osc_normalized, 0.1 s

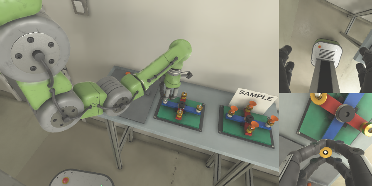R 415 -473 87, -3 8 -100, -94 -35 0, 0, tips 19 -5 145, 18 7 146, -18 6 146, -18 -5 146. L 416 94 168, 0 0 -100, 17 -98 0, 126, tips 18 74 147, 18 -74 147, -18 -74 147, -18 74 147. Base. Camera -157 -431 721, 67 10 -74, 15 -99 0

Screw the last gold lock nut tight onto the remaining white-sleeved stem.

[-0.003, 0.003, -0.020, 0.000, 0.000, 0.000, 1.00, 0.000, 0.000, 0.000, 0.000, 0.000, 0.000, 0.000, 0.000, 0.000, 0.000, 0.000, 0.000, 0.000, 0.000, 0.000, 0.000, 0.000, 0.000, -1.00, 0.000, 0.000, 0.000, 0.000, 0.000, 0.000, 0.000, 0.000, 0.000, 0.000, 0.000, 0.000, 0.000, 0.000, 0.000]
